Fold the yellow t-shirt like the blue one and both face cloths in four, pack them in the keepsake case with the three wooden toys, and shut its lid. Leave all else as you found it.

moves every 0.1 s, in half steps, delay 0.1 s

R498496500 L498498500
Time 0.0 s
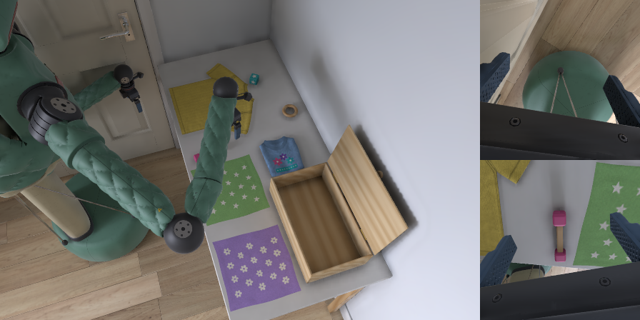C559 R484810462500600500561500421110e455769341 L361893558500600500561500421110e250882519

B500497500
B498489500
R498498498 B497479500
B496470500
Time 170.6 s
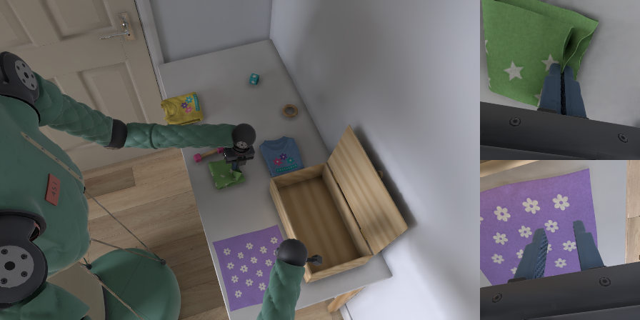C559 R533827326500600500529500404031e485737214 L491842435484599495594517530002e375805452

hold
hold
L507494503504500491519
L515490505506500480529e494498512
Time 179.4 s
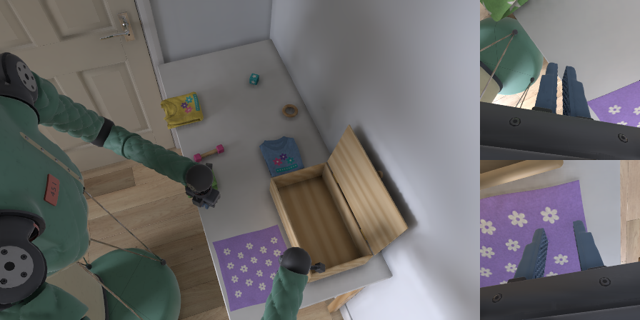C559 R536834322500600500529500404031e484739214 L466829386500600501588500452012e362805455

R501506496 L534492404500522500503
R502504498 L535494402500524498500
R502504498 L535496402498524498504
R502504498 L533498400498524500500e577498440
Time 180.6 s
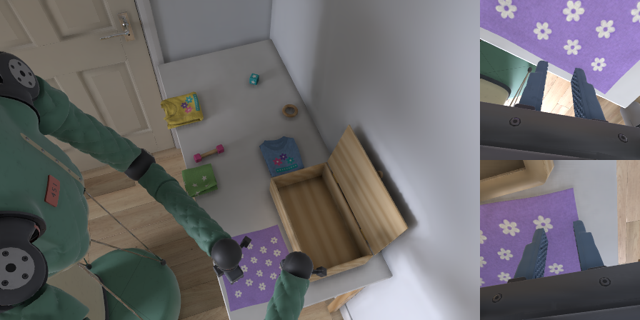C559 R538838320500600500529500404031e484740214 L487831326500600501553501415029e403804419

L514512446498518498500e542484466
L512512454500516500500
L512510461500516500500
L509510465498516498500
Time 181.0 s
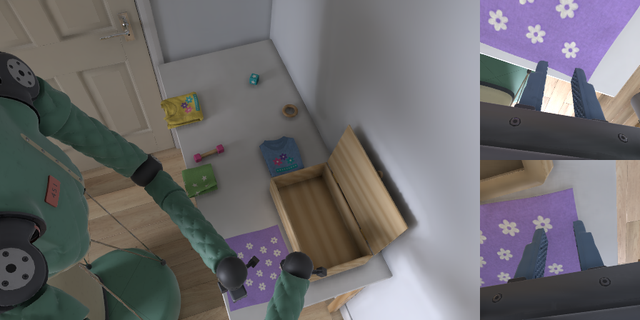C559 R538838320500600500529500404031e484740214 L491834315500600501541501409029e411802411

L506512472498514498500
L503510477500512500500
L502508483500510500500
hold
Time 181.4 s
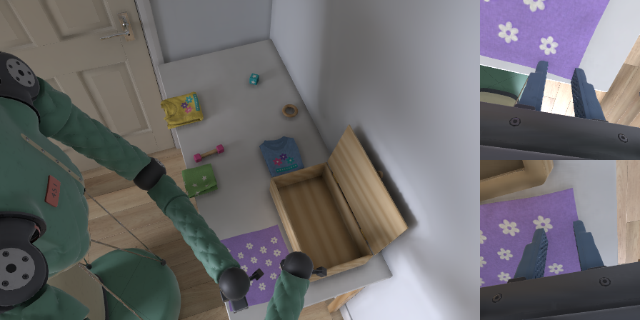C559 R538838320500600500529500404031e484740214 L493838308500600501532501405029e415800407

L498498498
hold
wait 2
L498496502500502500500
hold
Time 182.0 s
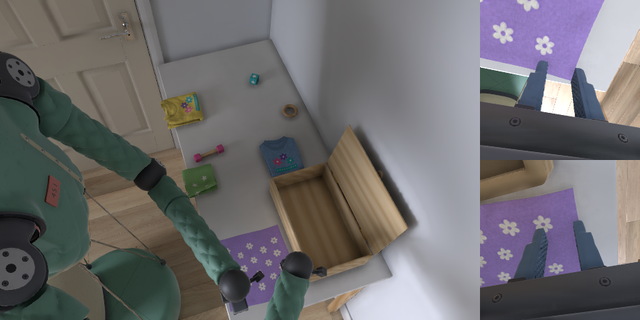C559 R538838320500600500529500404031e484740214 L493838308500600500531500405029e415800406

R497496503
hold
hold
hold
R500504500 L496504501
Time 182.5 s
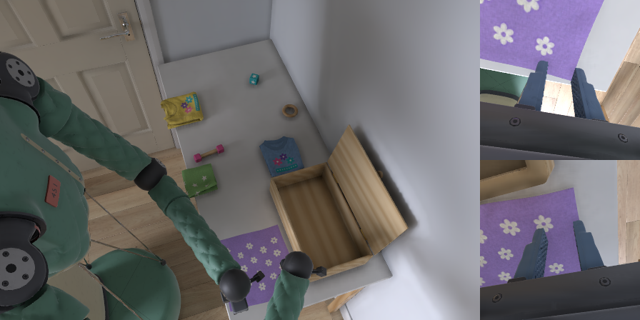C559 R538837321500600500529500404031e484740214 L493838308500600500530500405029e415800407

R500512500500498498500 L496512499
R500516500 L496518499
R500518498 L498518500
R500520498498500500500 L498518500
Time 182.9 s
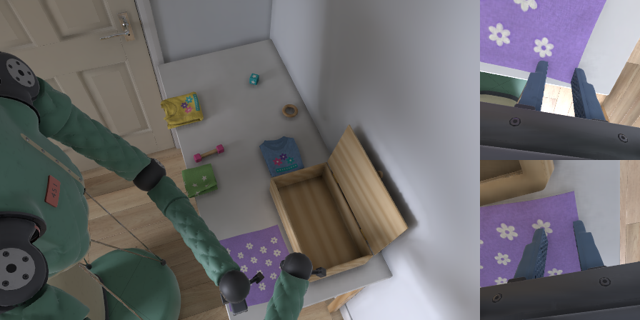C559 R538841320501600500530500405031e484741215 L493841308500600500530500405029e415800406

R500520498 L496518499
R500518498 L496516499
R498514498 L496514501
R496506501
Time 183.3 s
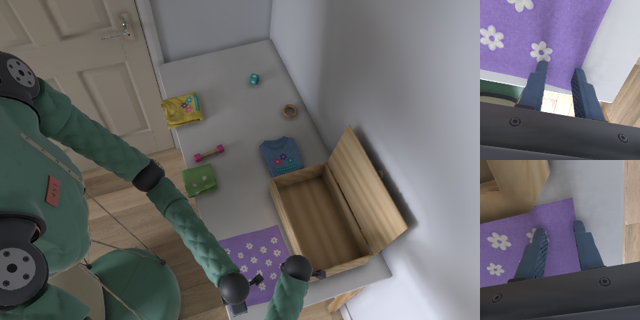C559 R539846320500600499530499405031e483743217 L492846307500600500530500405029e414801406

R497500503500500500494 L497500503500500498496
hold
R495500505500500500490 L497502505500500500490
R495500507 L495502507
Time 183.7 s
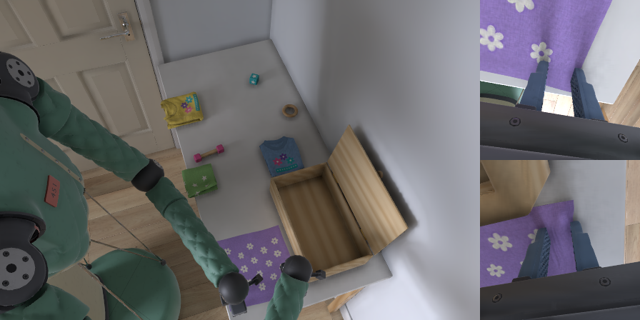C559 R539846320500600499530499405020e483743217 L492846308501600500530500405019e413801406

R496500509500500500495 L496502509500500500496
R496500509 L496502509
R495500507500500500495 L496502509500500500495
R495500507 L494502510
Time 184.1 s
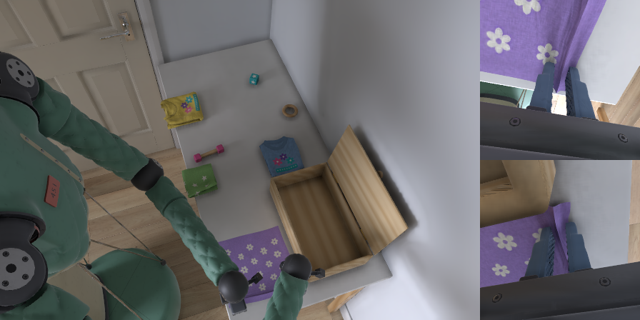C559 R538846321500600500530499405010e484744218 L492846309501600500530500405010e413801407

R494500508500500500495 L494502510500500500495
R494500508500500500495 L496502509500500500495
R495500507 L495502507
hold
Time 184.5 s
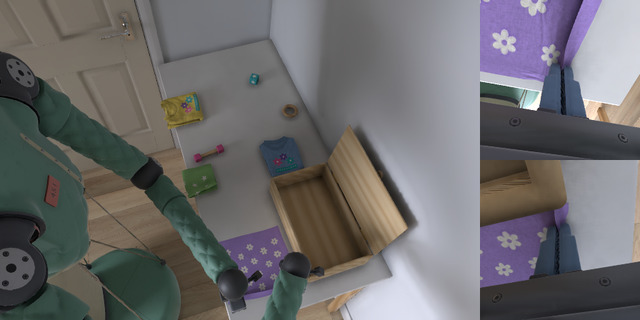C559 R538846322500600500530499405002e484744218 L492846310501600500530499405002e412801408

hold
L497502503
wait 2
R497488503498500498500 L497490505498500498500
R495476503495500497500 L495476505496500499500e508496508
R495466507493500497500 L495468507493500497500
